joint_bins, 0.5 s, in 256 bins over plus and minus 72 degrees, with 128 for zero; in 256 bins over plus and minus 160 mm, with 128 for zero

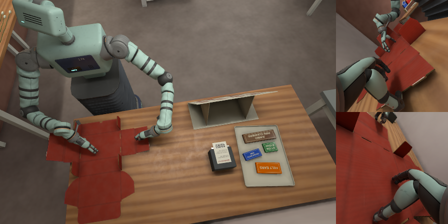R joints 40 33 -44 106 58 -77 37, 473 -54 15, 2 0 -100, 72 70 1, 81, tips 13 -10 103, 18 89 104, 3 88 106. L joints 30 51 -20 81 131 -86 -52, 482 268 27, 4 -27 -96, -12 95 -28, 34, tips 12 -6 92, 13 -69 92, 5 -37 62. Torso joints 226. Base. Camera 821 406 1053, -43 3 -90, 16 99 -4

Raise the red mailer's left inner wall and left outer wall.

128 128 128 128 128 128 128 255 128 128 128 128 128 128 128 129 127 129 132 128 129 131 126 130 87 128 126 127 128 128 128 128 128 128 128 128 128 128
